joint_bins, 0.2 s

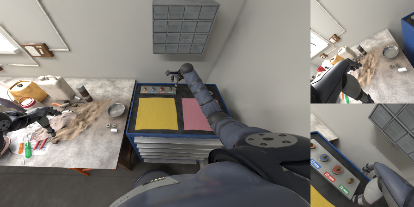R joints 32 29 -11 83 21 -76 19, 642 -370 1038, 0 0 -100, 97 -23 0, 70, tips 15 5 124, 23 90 125, 6 89 125, -10 40 66, -21 39 60. L joints 18 50 -6 120 43 -87 26, 503 336 1126, 0 0 -100, -100 0 0, 96, tips 15 12 123, 21 -106 124, 4 -106 125, -13 -107 122, -28 -104 102. Torso joints 872. Base. Head -20 52. Camera 121 -26 1577, 58 -21 -79, -34 -94 0

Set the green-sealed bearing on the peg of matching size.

114 143 142 134 138 131 125 147 128 137 127 128 125 128 128 125 127 128 129 126 128 128 126 128 128 128 128 128 128 128 255 128 128 128 128 128 128 128 128 128 128 128 128 128 128 128 128 128 128 128 128 128
